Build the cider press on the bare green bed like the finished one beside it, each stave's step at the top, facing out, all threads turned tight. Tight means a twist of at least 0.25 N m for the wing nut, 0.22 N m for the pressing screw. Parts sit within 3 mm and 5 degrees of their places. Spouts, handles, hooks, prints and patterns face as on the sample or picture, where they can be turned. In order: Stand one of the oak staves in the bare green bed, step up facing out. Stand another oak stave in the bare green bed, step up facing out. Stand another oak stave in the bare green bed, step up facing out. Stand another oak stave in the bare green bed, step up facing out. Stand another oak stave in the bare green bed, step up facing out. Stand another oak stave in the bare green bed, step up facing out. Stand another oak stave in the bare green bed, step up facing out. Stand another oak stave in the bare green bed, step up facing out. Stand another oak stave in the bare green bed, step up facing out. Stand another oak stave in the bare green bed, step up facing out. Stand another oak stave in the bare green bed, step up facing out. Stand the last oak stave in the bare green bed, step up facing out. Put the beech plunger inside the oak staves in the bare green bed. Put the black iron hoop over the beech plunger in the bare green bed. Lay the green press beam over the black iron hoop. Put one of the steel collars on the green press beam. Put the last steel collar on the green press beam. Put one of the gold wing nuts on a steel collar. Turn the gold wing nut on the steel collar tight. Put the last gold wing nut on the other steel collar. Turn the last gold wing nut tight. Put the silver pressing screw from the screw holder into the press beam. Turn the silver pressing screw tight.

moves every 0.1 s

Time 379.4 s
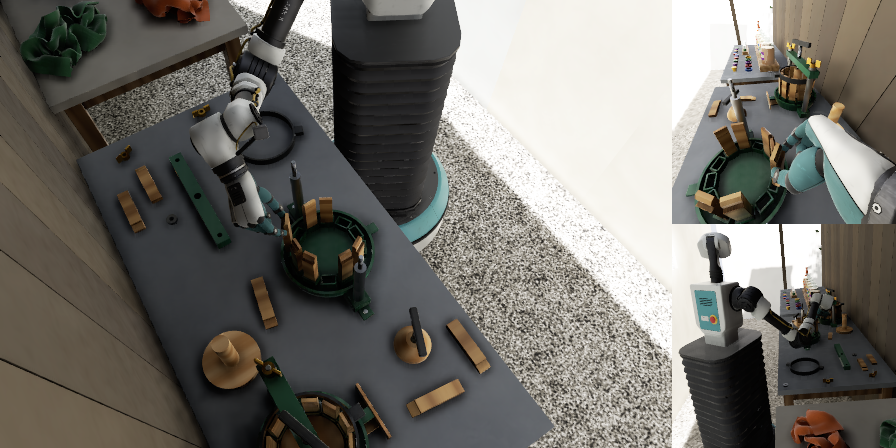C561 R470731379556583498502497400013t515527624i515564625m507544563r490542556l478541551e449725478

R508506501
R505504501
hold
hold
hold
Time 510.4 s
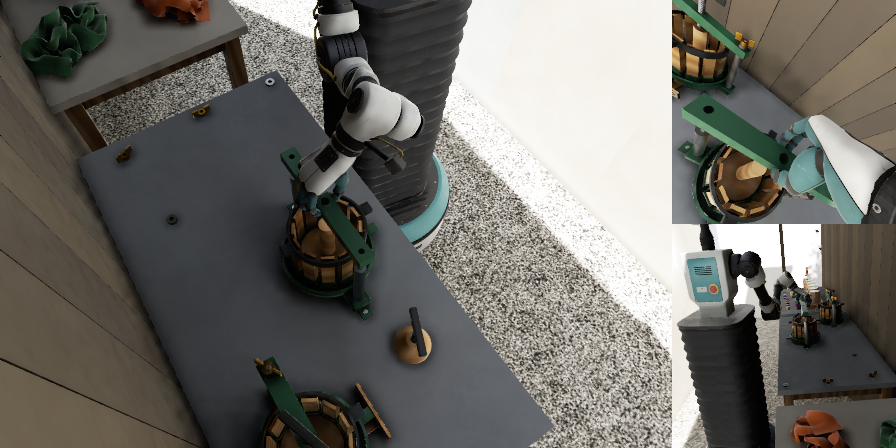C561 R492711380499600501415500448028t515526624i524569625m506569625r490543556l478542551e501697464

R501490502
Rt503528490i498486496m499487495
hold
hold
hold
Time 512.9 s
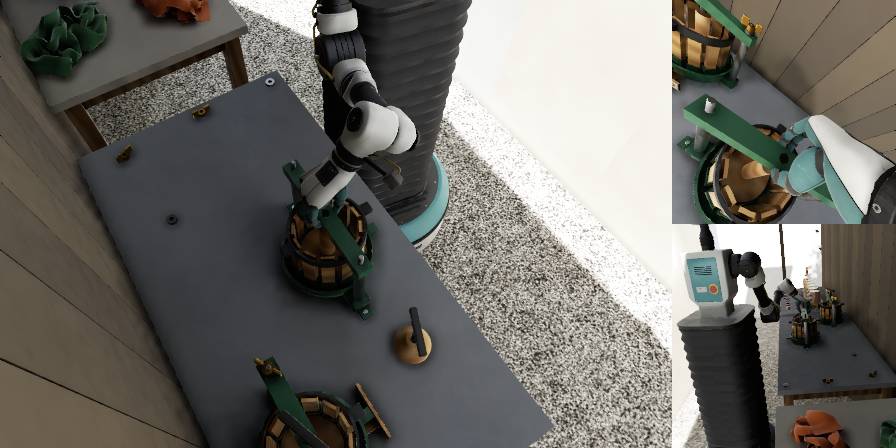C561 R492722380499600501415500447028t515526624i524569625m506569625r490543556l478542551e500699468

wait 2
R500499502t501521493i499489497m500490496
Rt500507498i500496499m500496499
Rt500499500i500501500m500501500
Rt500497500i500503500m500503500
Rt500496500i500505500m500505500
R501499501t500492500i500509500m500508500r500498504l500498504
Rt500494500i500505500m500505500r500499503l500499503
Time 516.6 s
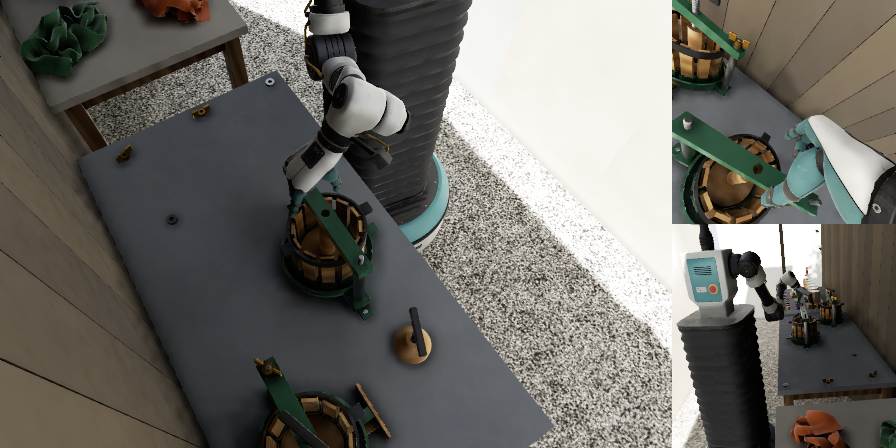C561 R484710381500600501416501445057t515496624i515592627m506544575r490540566l478539559e494697465

R447508511500492498500t500512497i500495498
R445513512500491498500t500511491i500492488
R446518512500492498500t501513483i501488482
R448521512499492498500i501490484
R450524512499491499500t500511490i501492492
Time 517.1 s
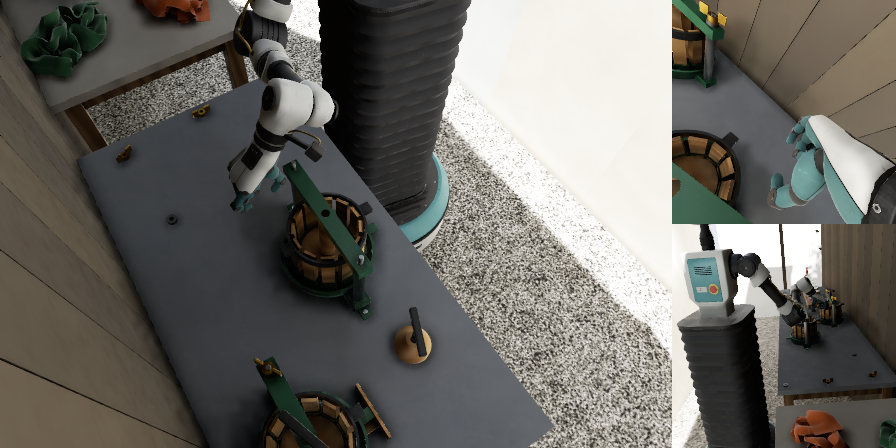C561 R458719386503600501425503434030t517515608i516577608m506544575r490540566l478539559e457694476

R452526511500491499500t499505499i500496500m500500499r500500499l500500499
R453529511500492499500t500502499i501496500r500499500l501500500
R453531511500492499500t500504499i500496499r500500499
R454532512500492500500t501512496i502488495m500500497r500500498l500500498
R454532513499493501500t500502499i500497499m501500500r500501500l500499500
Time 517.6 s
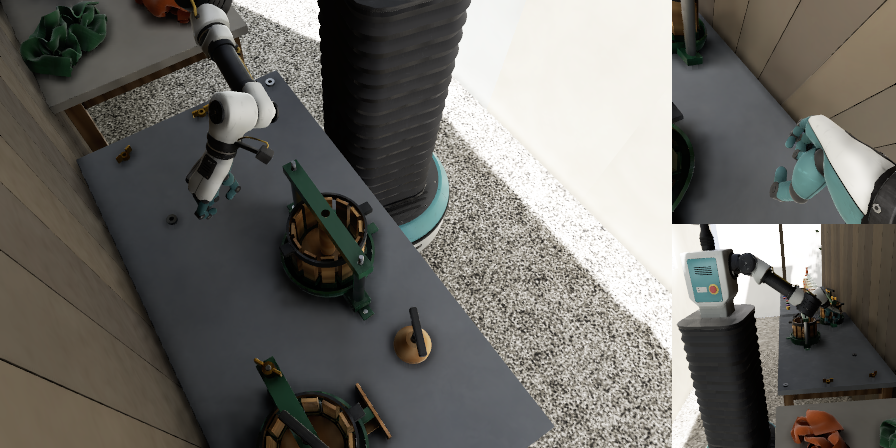C561 R434734392504600502435504424014t516526605i518567605m506544572r490540565l479539558e429674488

R456534514499493501500i499503501m500500501r500500501l500500501
R456535514499493501500
R457535515499494501500t500497501
R457534516499495501500
R458534517499495501500
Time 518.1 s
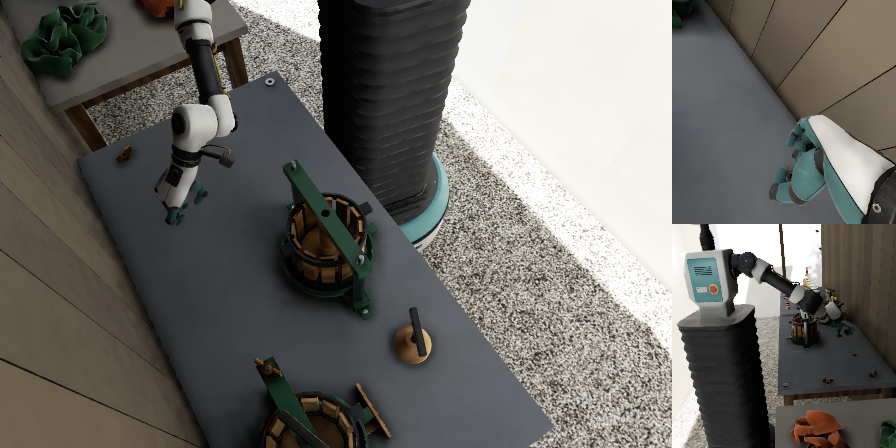C561 R415750398503600501443502418021t516521606i517572607m506544574r490540566l479539560e424670493

R459534518499495502500
R463531517499496502500
R469527516499497502500
R479519511
R487514508
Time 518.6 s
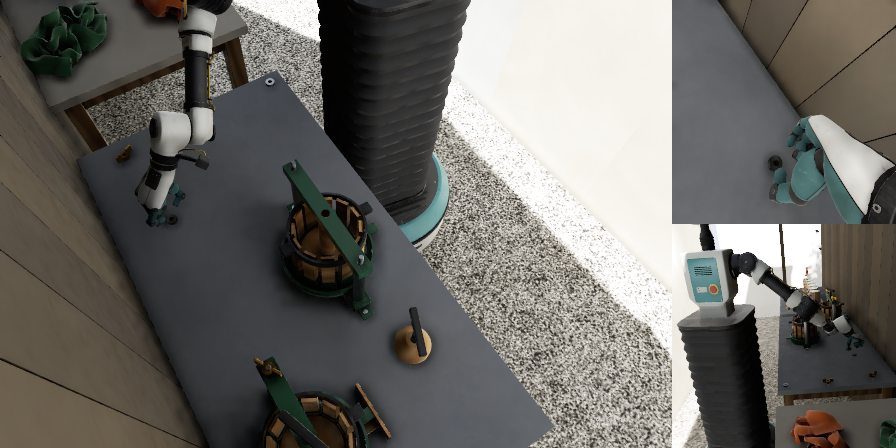C561 R397765406501600500448500415022t516521606i517572607m506544574r490540566l479539560e429677495

R494507503500500501500
R498505502
hold
R501500501
hold
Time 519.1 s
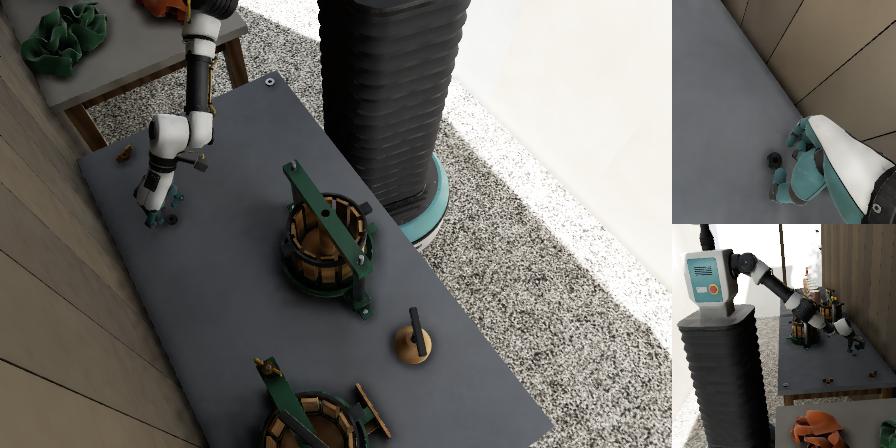C561 R395768406500600500448500415022t516521606i517572607m506544574r490540566l479539560e431679494

hold
R502497500
R502500500
R502506500
R503511500
R503512500
R502510500
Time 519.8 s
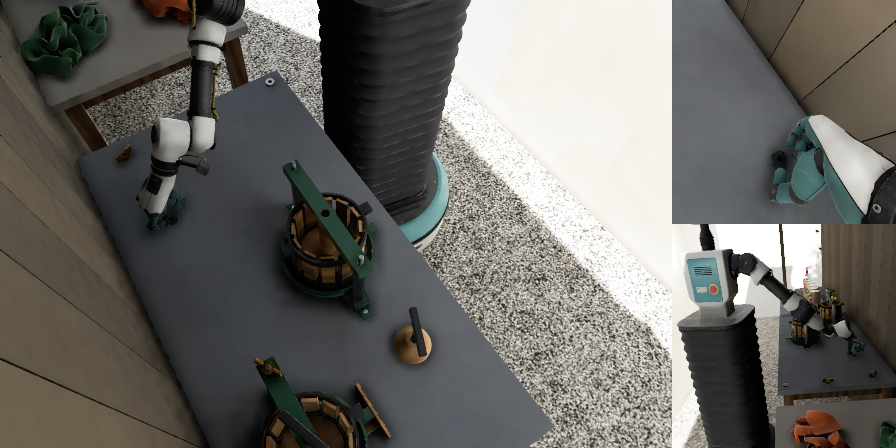C561 R396772406500600500448500415022t516521606i517572607m506544574r490540566l479539560e435683492

R501509500
R502506500
R502502500
hold
hold
Rt501505500i501495500
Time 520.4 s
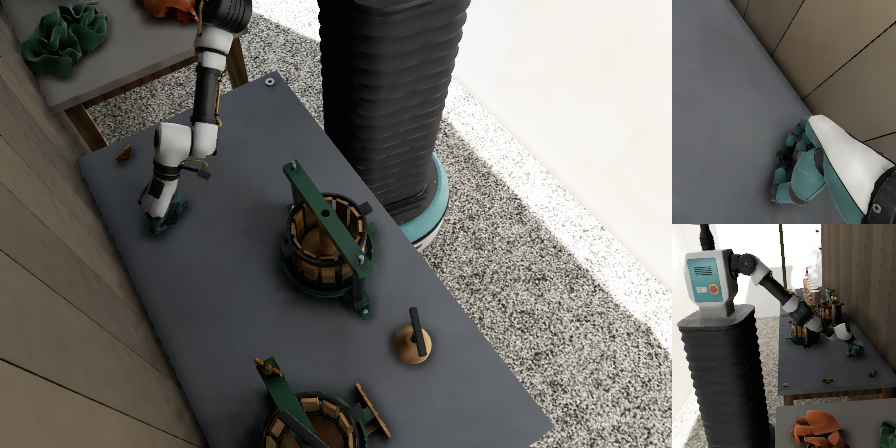C561 R396775406500600500448500415022t516521606i517572607m506544574r490540566l479539560e438685490

hold
hold
Rt500502500i500496501
R502498501i500496501
Rt500502500i500495500
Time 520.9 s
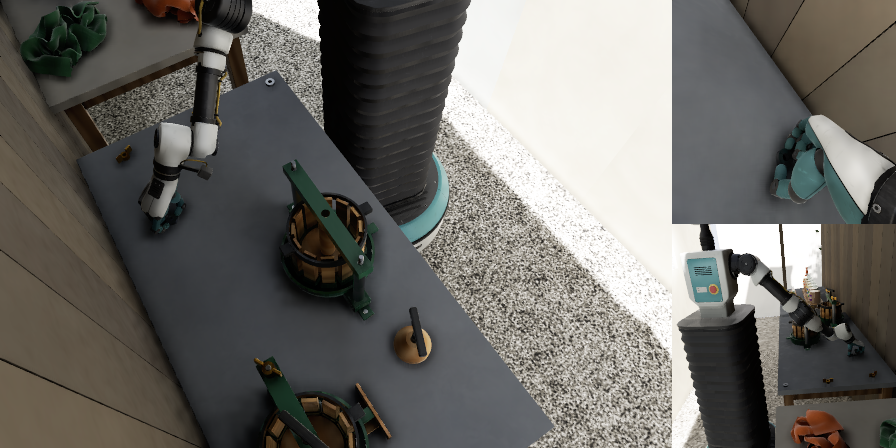C561 R396775406500600500448500415013t517526607i517566608m506544574r490540566l479539560e438685490

Rt500503500i500495500
Rt500500499i500499500
Rt500502499i500498499m500500499r500500498l500500498
Rt501503498i501497498m500500497r500500497
R502497501t501504499i501496499l501500497
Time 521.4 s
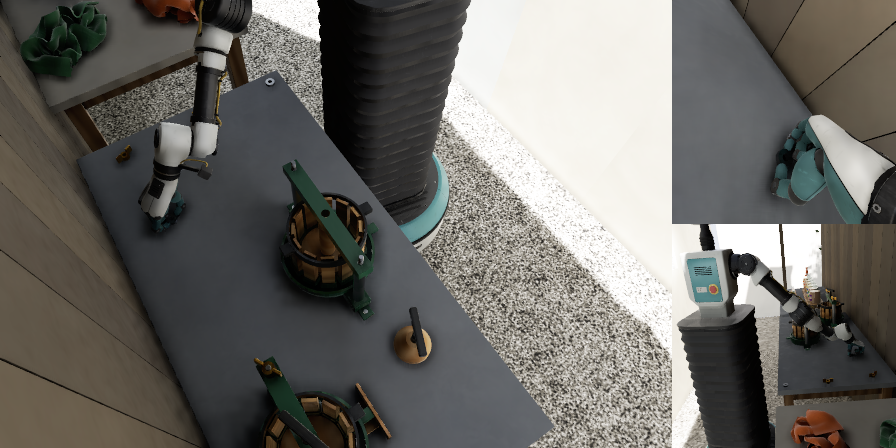C561 R396775406500600500448500415011t517528606i518564607m506544573r490540564l479539558e438685490

R502493500m500500497r500500497
R501489500m500500497r500500497l501501497
R501487500m500500497r500500497
R501485501i500495498m500500497r500500497l500500498
R501483501m500500497l500500498
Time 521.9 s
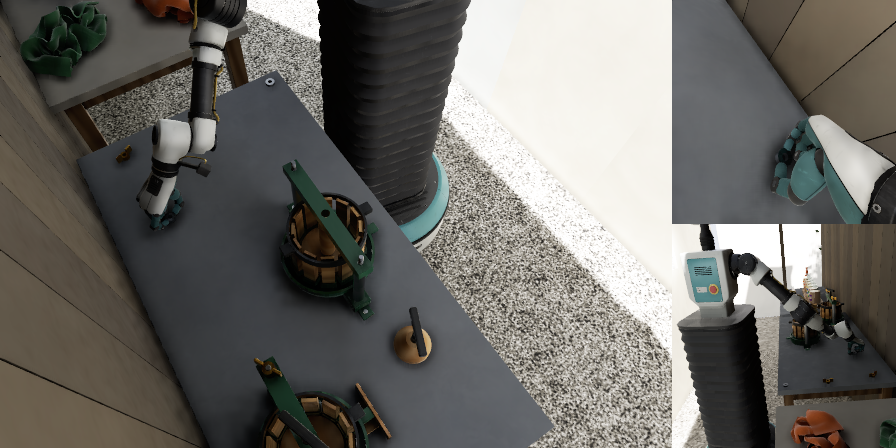C561 R396771406500600500448500415010t518528607i518564608m506544568r490540560l479540555e434682492

R502485501
R502491500m500501498r499501498
Rm500501498l500501499
hold
hold
Rr500502499
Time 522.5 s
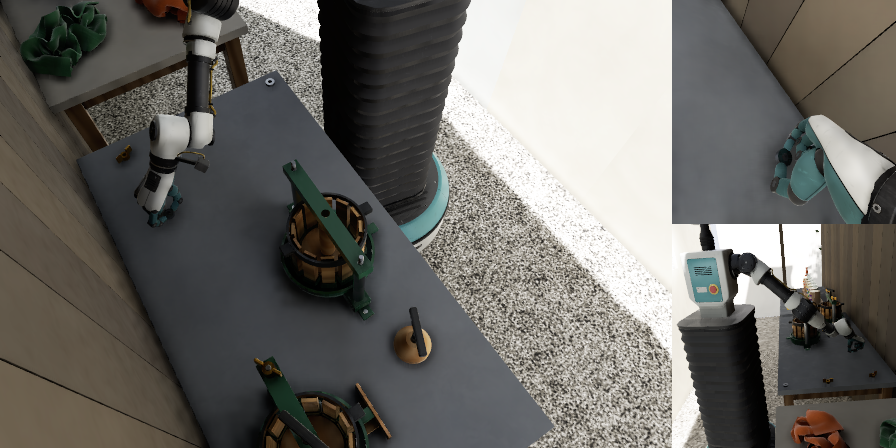C561 R396768406500600500448500415011t518528607i518564608m506545564r490542557l478541552e431680494

hold
R502498500
hold
R502498500
R502498500
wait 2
R504489499
R508479497
R517467493
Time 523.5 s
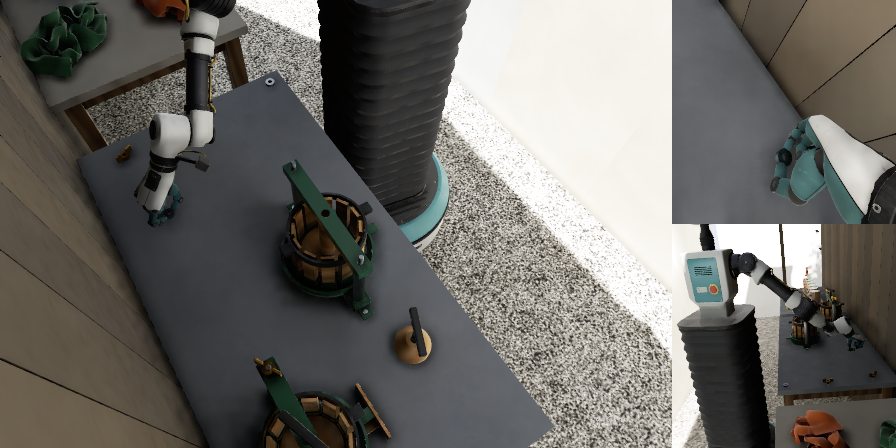C561 R397765405500600500448500415011t518528607i518564608m506545564r490543557l478541552e429677495

R527461489500502500500
R536458485
R541458482501503500500
R544461480501503500500
R546463478501504500500
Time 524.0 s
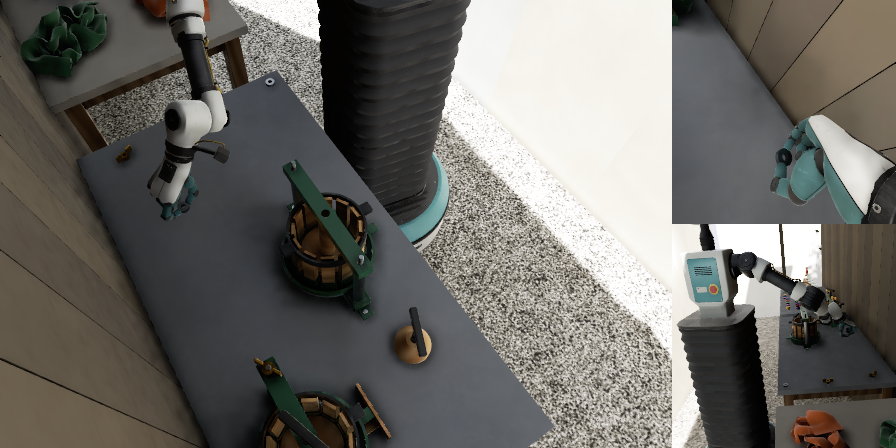C561 R413747398500600500445500417011t518528607i518564608m506545564r490543557l478541552e421664493

R547467478500504500500
R548469478500503500500
R550471478500503500500
R551473477501503500500t499503498
R551476476501504500500
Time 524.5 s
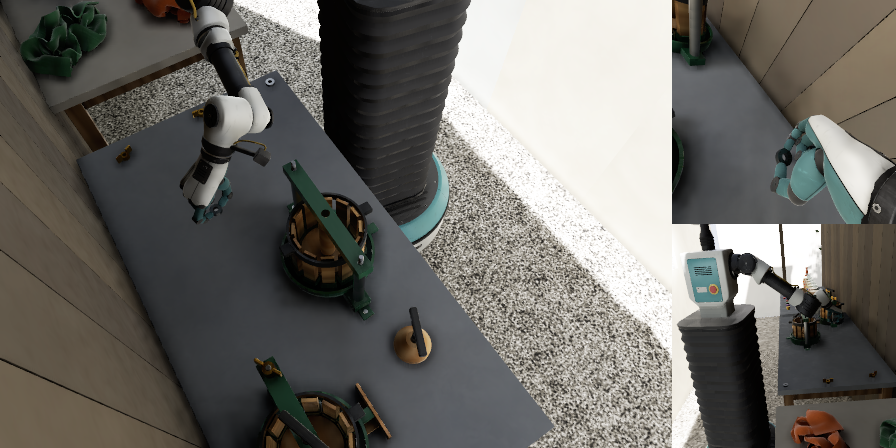C561 R436732387500600500440500420011t518528607i518564608m506545564r490543557l478541552e432678486

R551477476501504500500
R552478476500504500500
R552479476500504500500
R553481476500504500500
R553482476500504500500
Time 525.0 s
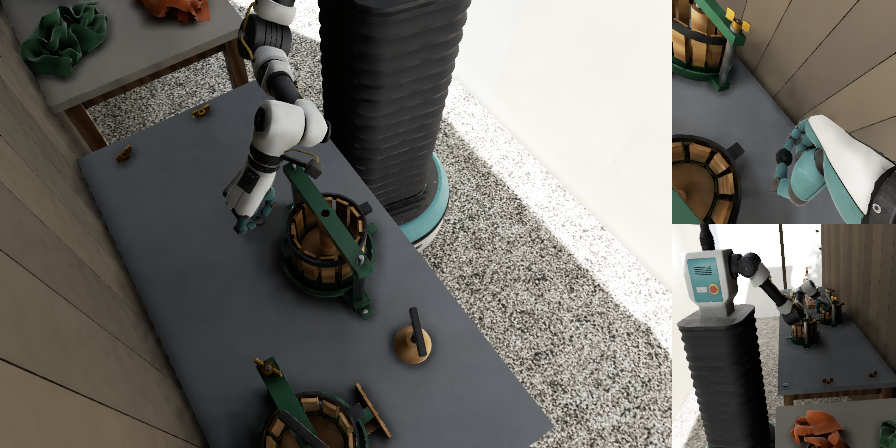C561 R461722375500600501434501425011t517529607i518564608m506545564r490543557l478541552e463694471

R552483476500504500500
R553483476500504500500
R553484476500504501500
R554485476500504500500
R554486476500504500500
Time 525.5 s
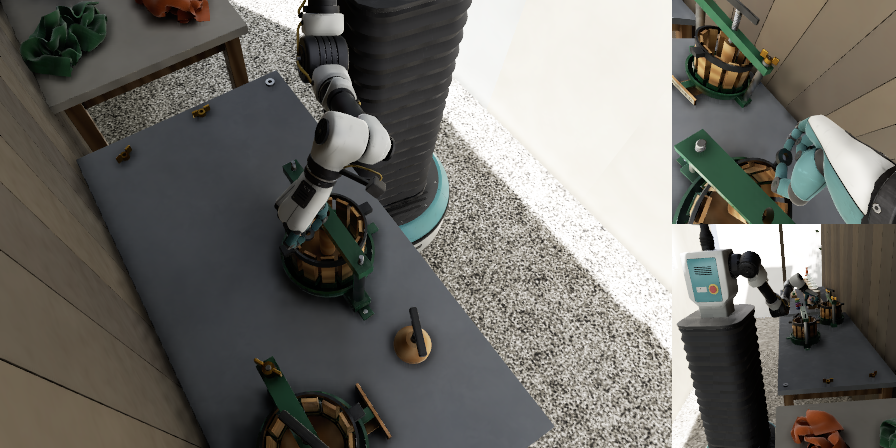C561 R484716365500600502430501429011t517529607i518564608m506545564r490543557l478541552e494692456

R553487476500504500500
R548490479500503500500
R541493482500503500500
R527500489
R514505495
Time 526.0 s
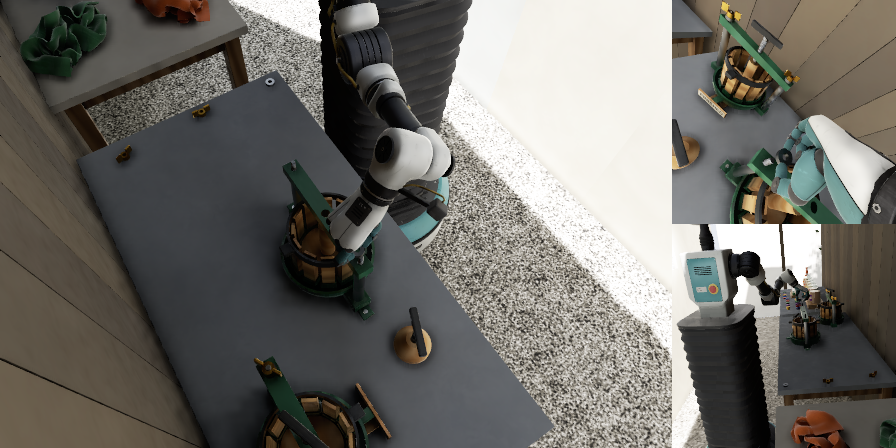C561 R508712353500600502426502433011t517529607i518564608m506545564r490543557l478541552e512680447

R504508500
R501505501
hold
R501500501
hold
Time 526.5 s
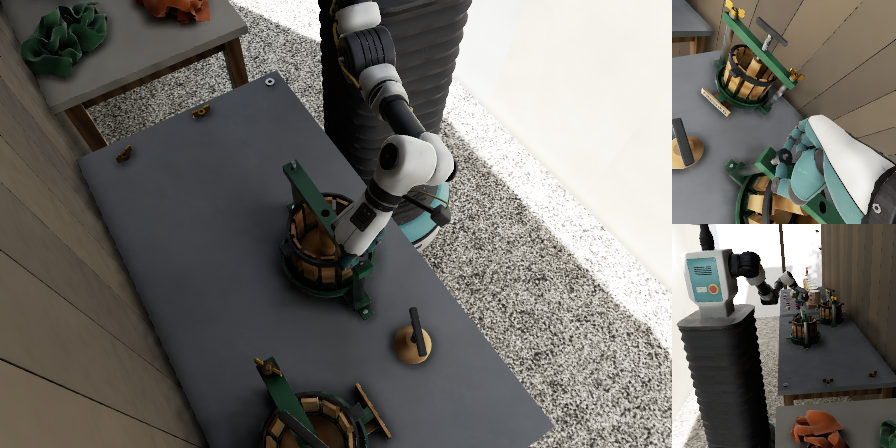C561 R509715353500600502426502433011t517529607i518564608m506545564r490543557l478541552e513680447

hold
hold
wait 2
R499498502
R499498503
hold
